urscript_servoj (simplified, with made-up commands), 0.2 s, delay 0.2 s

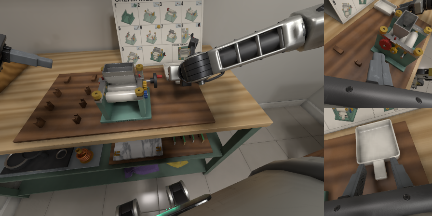R joints 110 50 -126 125 -145 70 105, 503 -232 856, 75 -16 -65, -21 -98 0, 46. L joints 93 59 -85 91 -46 61 -54, 510 170 985, 18 -80 -57, -97 -22 0, 0. Torso joints 297. Base. Head -19 50. Camera 113 -25 1166, 61 -21 -77, -32 -95 0
right: servoj([1.9150, 0.8807, -2.2004, 2.1879, -2.5375, 1.2197, 1.8262])
right: rq_move(149)
left: servoj([1.6300, 1.0357, -1.4790, 1.5801, -0.8008, 1.0656, -0.9438])
left: rq_move(255)
set_torso([0.297])
set_base([0.000, 0.000, 0.0000])
set_head([-0.3295, 0.8719])

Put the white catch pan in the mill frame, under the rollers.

right: servoj([1.8357, 0.8583, -2.2070, 2.1313, -2.6073, 1.1974, 1.8626])
set_base([0.000, 0.000, -0.0001])
set_head([-0.3266, 0.8719])
